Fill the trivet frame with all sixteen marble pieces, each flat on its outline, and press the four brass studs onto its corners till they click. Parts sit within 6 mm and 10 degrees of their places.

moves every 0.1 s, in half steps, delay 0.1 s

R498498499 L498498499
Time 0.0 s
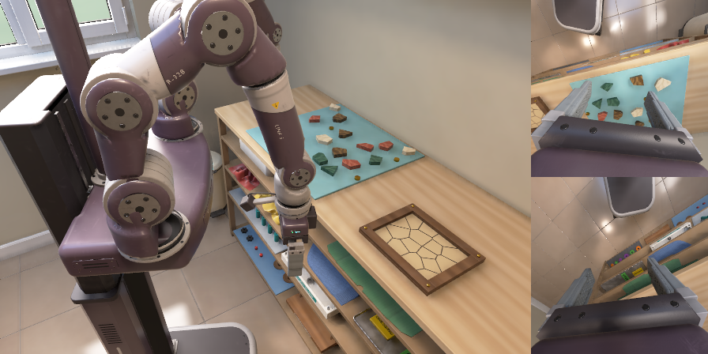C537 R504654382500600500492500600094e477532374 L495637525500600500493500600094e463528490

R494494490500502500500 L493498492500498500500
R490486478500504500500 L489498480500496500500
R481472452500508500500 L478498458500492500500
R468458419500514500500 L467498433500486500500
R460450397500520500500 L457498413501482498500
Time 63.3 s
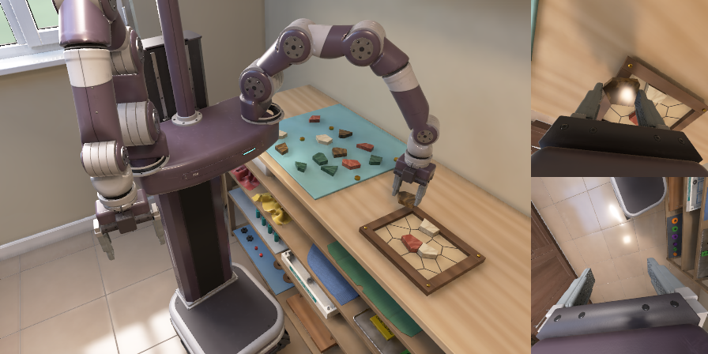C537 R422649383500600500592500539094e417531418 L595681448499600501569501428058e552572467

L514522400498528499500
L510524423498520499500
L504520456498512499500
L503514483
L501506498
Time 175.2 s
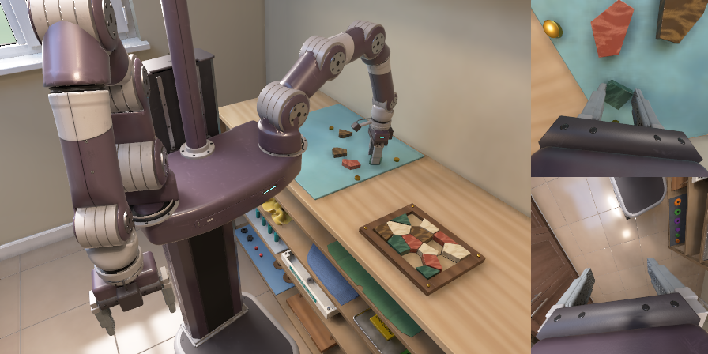C537 R436649342500600500592500539094e431530375 L589692525500600500503500600047e559575500

L498472499
L498476499
L499486497
hold
L500496500
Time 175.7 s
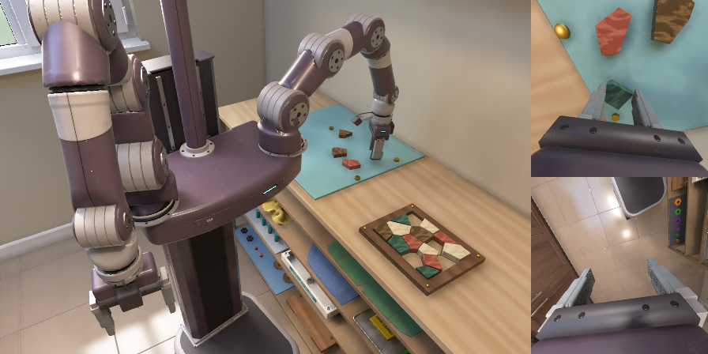C537 R435649342500600500592500539094e431530375 L589687525500600500503500600047e558572500

hold
hold
hold
L500490484501496498500
L502484464501490498500
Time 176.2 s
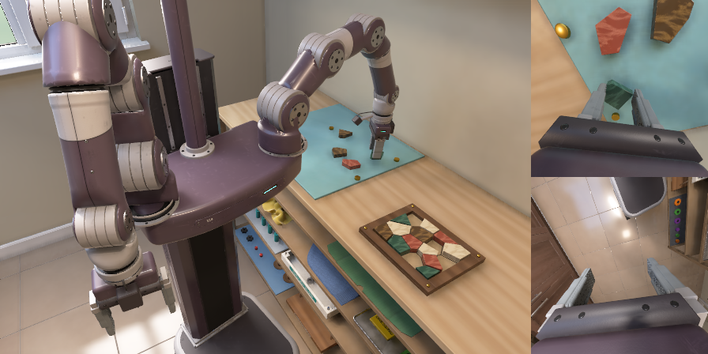C537 R436649342500600500592500539094e431530375 L589686525500600500502500600047e558571499

L506476430500480500500
L512472399499472502500
L515474382499466502500
L514480374498464499500
L514488370498462499500
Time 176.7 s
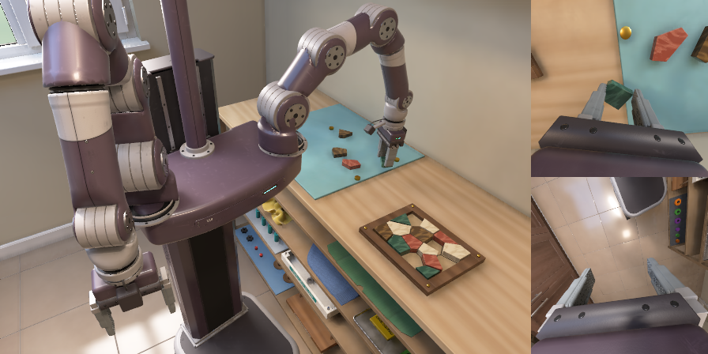C537 R436649342500600500592500539094e431530375 L593680499500600501476499597047e561562483

L514496370497462501500
L516498371497462501500
L514500370497462501500
L513500372497462498500
L514498370497462498500
